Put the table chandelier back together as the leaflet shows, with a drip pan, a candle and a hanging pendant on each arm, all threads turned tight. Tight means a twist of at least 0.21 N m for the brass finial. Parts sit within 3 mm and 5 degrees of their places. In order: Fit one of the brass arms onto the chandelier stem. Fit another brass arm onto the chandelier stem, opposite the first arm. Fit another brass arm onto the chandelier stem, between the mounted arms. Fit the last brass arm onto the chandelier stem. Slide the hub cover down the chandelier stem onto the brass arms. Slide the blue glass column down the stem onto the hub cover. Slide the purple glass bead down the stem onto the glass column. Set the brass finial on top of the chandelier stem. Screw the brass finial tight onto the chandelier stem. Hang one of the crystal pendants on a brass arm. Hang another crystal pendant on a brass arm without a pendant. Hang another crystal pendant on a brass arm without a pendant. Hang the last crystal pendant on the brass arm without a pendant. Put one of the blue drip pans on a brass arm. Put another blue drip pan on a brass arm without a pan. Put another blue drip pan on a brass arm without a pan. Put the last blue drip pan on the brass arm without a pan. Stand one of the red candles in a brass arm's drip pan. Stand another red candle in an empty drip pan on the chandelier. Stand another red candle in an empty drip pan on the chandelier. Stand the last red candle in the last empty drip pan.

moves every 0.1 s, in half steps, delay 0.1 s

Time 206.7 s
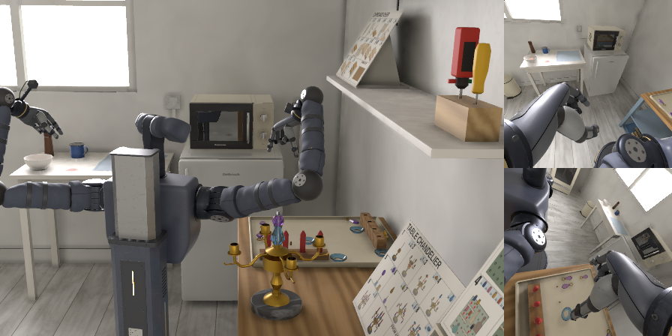C515 R529610725500600499424500564071t515488623i515605624m506544575r490540566l479539560e545621661 L332599740564576505508500400027t515482624i515424625m506456574r490460566l479461559e293638687

R519536572497496502500
R521548580495494503500
R525558582494494501500
R524566580495494503500
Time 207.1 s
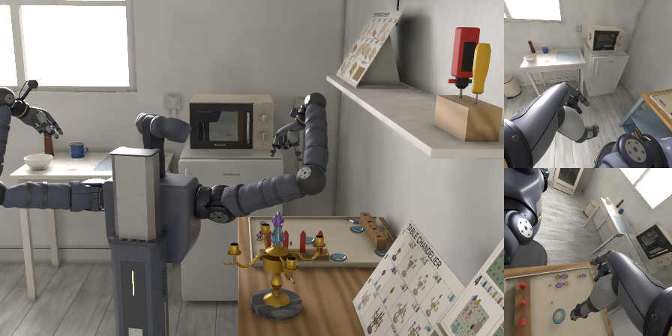C515 R534620743499600494421503561071t515488623i515605624m506544575r490540566l479539560e550619672 L332599740564577505508500400027t515482624i515424625m506456574r490460566l479461559e293638687

R522570572495496503500
R521568562497496502500
R515560549497496502500
R512546534
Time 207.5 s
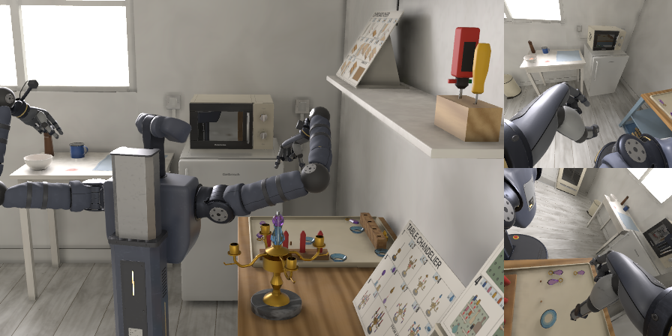C515 R538634756497599490419503558071t515488623i515605624m506544575r490540566l479539560e553620679 L332599740564577505508500400027t515482624i515424625m506456574r490460566l479461559e293638687

R506528519500500500500
R502512508e506512506
hold
hold
